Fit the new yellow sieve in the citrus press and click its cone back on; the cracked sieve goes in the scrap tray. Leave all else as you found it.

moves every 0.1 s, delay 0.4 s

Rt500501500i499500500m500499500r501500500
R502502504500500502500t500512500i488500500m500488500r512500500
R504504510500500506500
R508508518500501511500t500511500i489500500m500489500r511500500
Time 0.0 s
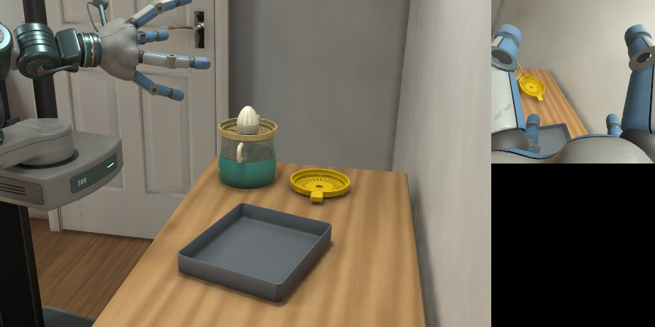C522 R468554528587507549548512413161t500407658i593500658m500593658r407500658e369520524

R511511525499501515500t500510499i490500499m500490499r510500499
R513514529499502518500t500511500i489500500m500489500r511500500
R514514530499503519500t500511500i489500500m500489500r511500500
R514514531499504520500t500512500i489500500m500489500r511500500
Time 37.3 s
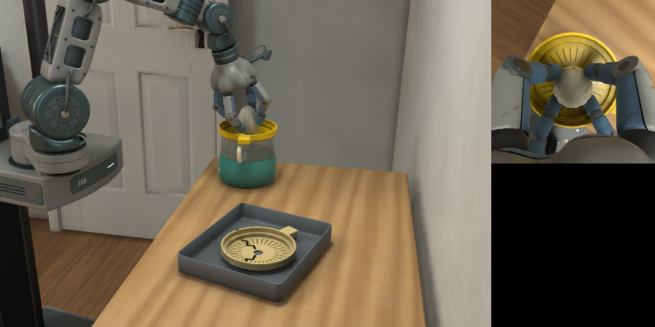C522 R500609592530595511462523410046t500468656i532500657m500533657r467500657e423523550

R500514500t500534481i452500467r546500469
R500516500
R500519500e503508503
R500521500e504507503
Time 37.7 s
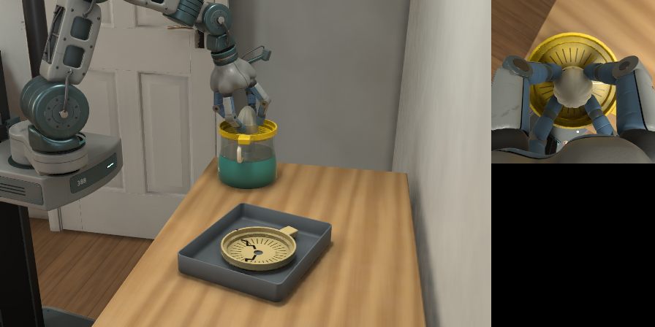C522 R500609592530595512462523410046t500468656i532500657m500533657r467500656e423523550

R501501500500500501500e502497500
hold
hold
hold
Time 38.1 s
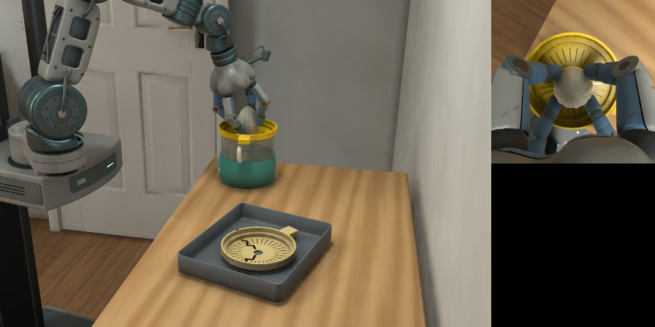C522 R500609592532594512462524411046t500468656i532500657m500533657r467500656e422524550

hold
hold
R499500501500500500500
R499498501
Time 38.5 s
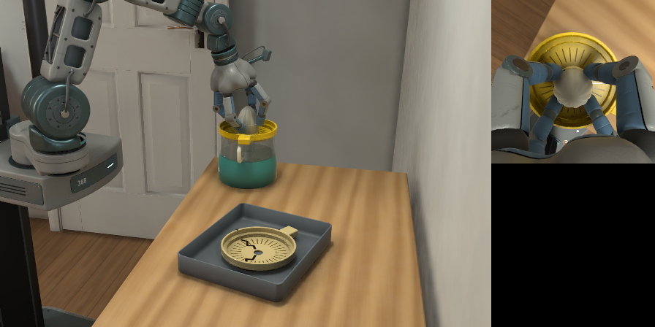C522 R500609592530595511462523410046t500468656i532500657m500533657r467500656e423523550

hold
hold
R500499500t500526488i461500478m500460478r537500480
R500500500t500509497i486500495m500485495r514500495
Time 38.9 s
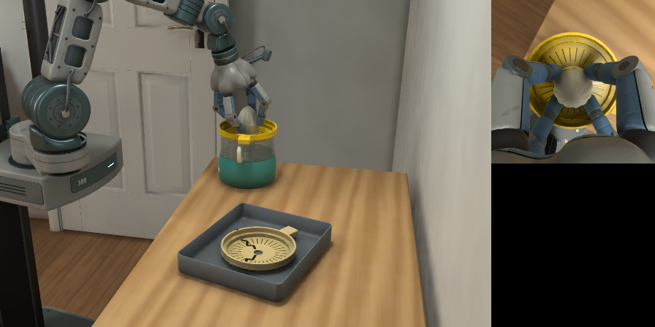C522 R500609592530595510462522410046t500468656i532500657m500533657r467500656e423523550

Rt500499500i501500500m500501500r499500500
Rt500497500i503500500m500503500r497500500
R500499500t500495500i505500500m500505500r495500500
R500497500t500482500i519500499m500518499r482500500
R500489500t500479500i522500499m500523499r479500500
R499478500t500484501i517500500m500517500r484500501
R499466499i508500500m500507500r493500500
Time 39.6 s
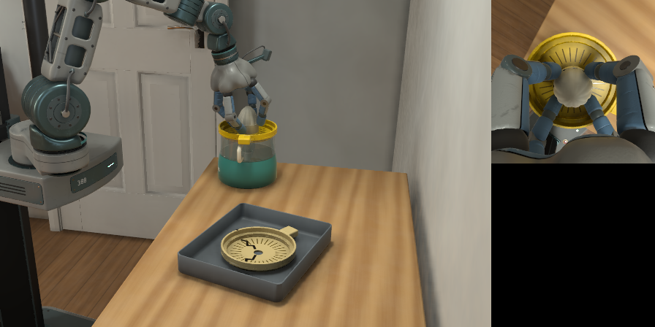C522 R500609592530595511462522410054t500464657i536500657m500537657r463500657e423523550

R498458499
R495454498
R492454497
R491457496
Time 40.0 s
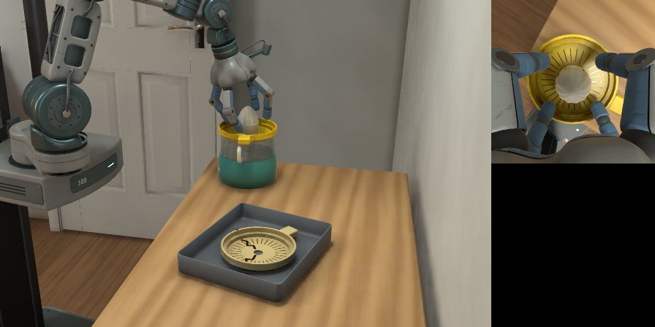C522 R500602592530595511462523410092t500445657i555500657m500556657r445500657e420521548

R491463496
R492473497
R495482498
R498491499
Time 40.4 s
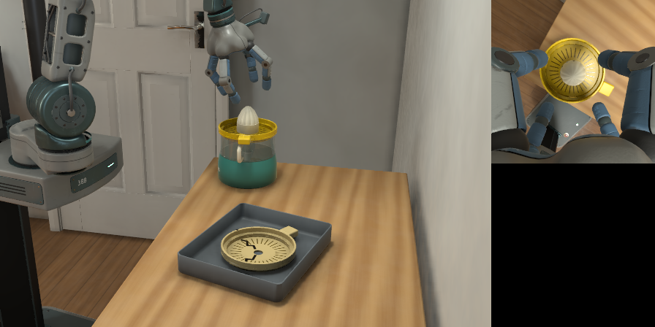C522 R497581591530595511462523410093t500444658i556500657m500556657r445500657e416519546

hold
hold
hold
hold
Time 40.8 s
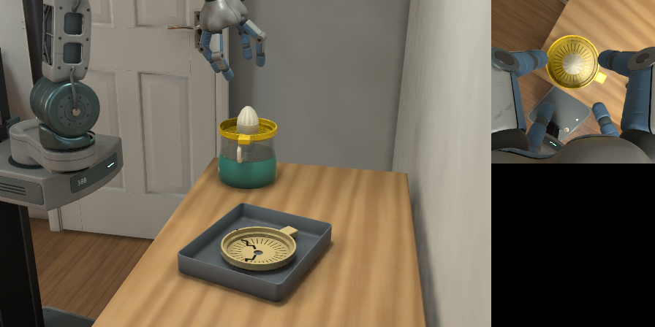C522 R495572590530595511462523410093t500444658i556500657m500556657r445500657e414519545

hold
hold
hold
hold
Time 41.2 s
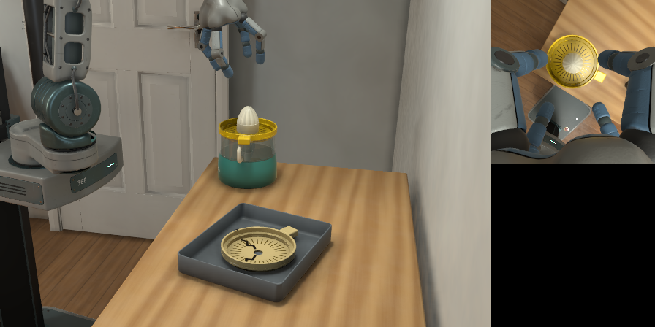C522 R495572590530595511462523410093t500444658i556500657m500556657r445500657e415519545

hold
hold
hold
hold
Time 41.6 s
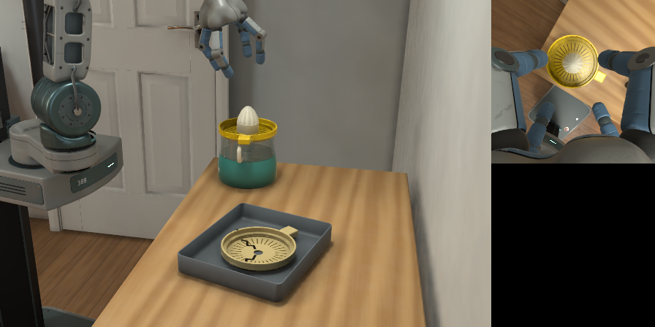C522 R495572590530595511462522410093t500444658i556500657m500556657r445500657e415519545

done
